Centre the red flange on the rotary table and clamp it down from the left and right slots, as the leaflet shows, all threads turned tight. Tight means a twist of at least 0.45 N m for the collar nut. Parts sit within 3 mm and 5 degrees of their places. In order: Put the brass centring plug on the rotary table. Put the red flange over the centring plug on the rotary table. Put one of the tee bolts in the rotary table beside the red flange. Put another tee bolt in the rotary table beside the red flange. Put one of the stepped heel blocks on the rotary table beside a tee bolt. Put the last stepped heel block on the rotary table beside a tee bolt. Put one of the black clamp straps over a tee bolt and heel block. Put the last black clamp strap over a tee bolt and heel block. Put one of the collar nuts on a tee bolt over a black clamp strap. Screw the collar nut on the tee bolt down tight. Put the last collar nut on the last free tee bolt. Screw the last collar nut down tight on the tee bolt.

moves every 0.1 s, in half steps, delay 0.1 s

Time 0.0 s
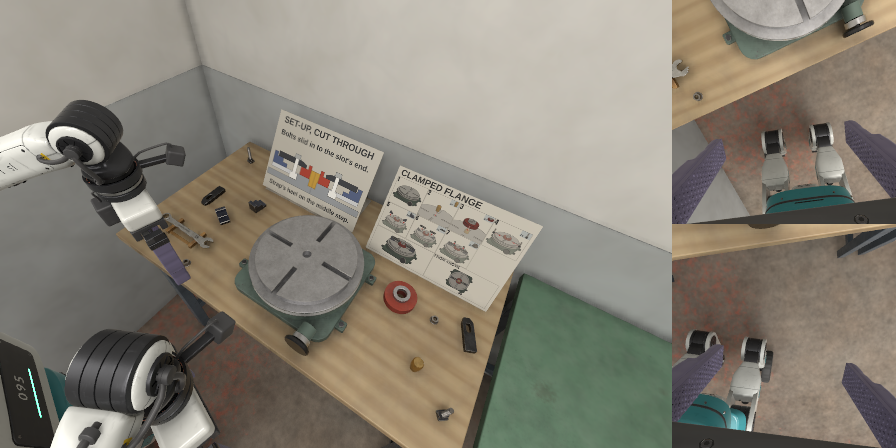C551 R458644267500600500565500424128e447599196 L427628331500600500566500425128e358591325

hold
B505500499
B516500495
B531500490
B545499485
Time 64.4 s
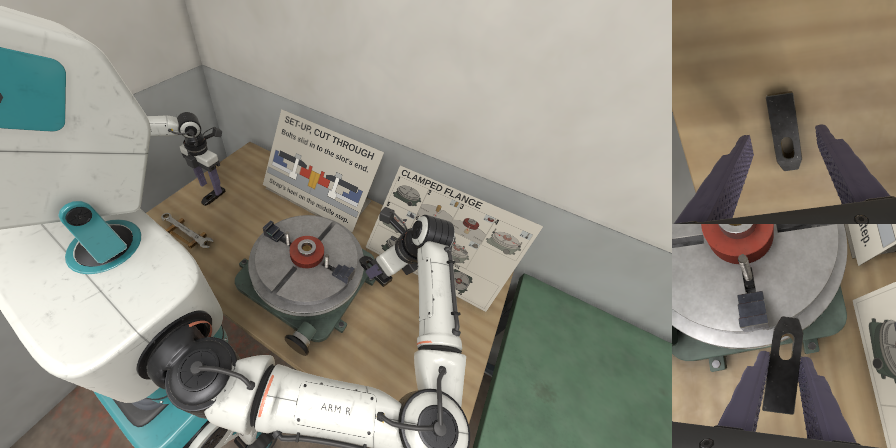C551 R533672354476593526576501565032e538622262 L396707457499600500584501446068e332625420

R391466540506464506500e506494554
R401484539506466506500e504496553
R432518525504478505500
R465542513503488502500
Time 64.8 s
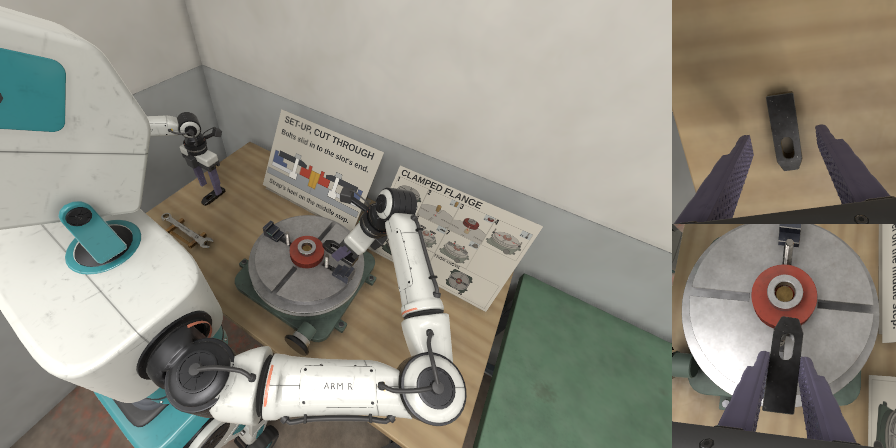C551 R511667363467592522557501582032e539620273 L396707457499600500584501446068e332625420

R488534504
hold
hold
hold
R502512501
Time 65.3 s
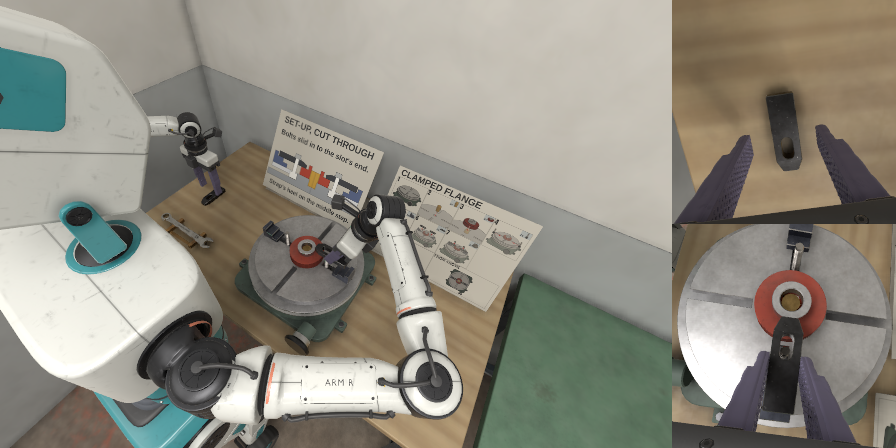C551 R508673364466591522554500584032e539622275 L396708457499600500584501446068e332625420

R500526500
R501534498
R501532498
R500524500
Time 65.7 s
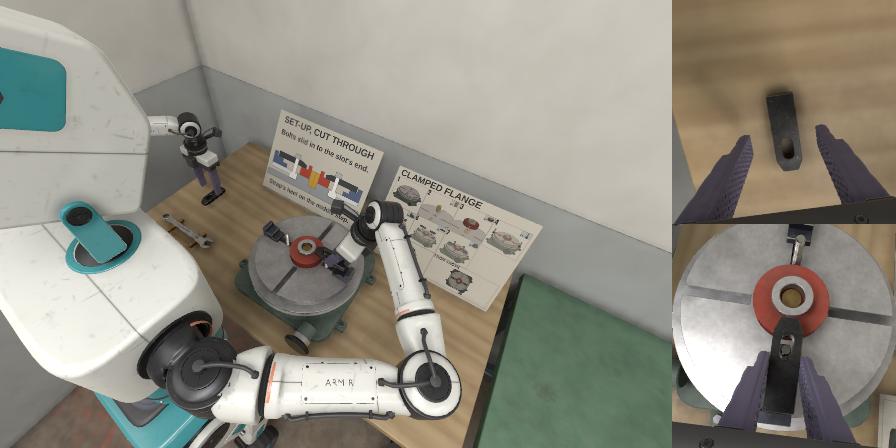C551 R508678364466591522554500584032e539624274 L396708457499600500584501446068e332625420

R498516499
hold
hold
hold
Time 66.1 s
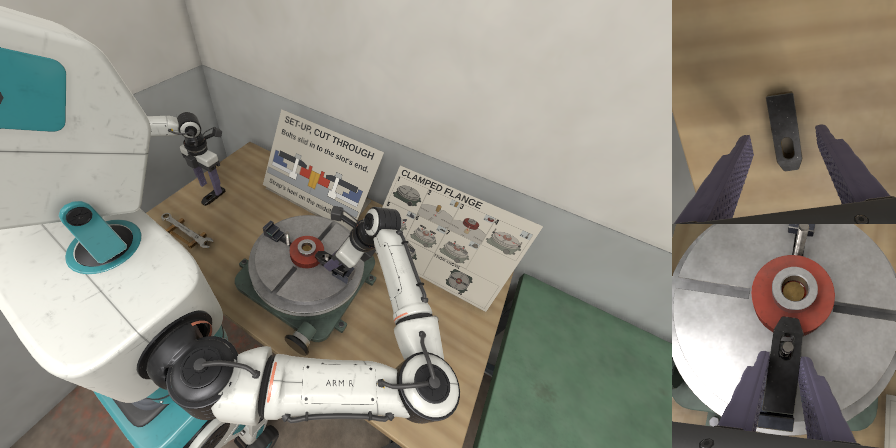C551 R508682364466591522554500584032e539626274 L396707457499600500584501446068e332625420

R500500500499500502522 L500520500
L500538500
R500500500500500500500 L503544499
L502538501501500498460
